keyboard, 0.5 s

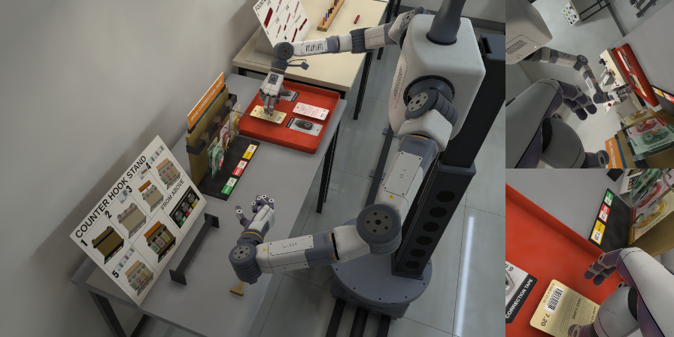R 80 1108 1413, -1 100 0, -45 0 -89, 62, tips 15 8 125, 23 85 126, 6 85 126, -10 40 66, -22 40 59. L -13 965 783, -45 18 87, -89 0 -46, 49, tips 15 -15 124, 24 -79 125, 6 -80 125, -10 -40 66, -22 -39 60. Base. Camera 1182, 0 72 69, 100 0 0

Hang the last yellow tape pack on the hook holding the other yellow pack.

R> d2 f32 w1 q2 l1
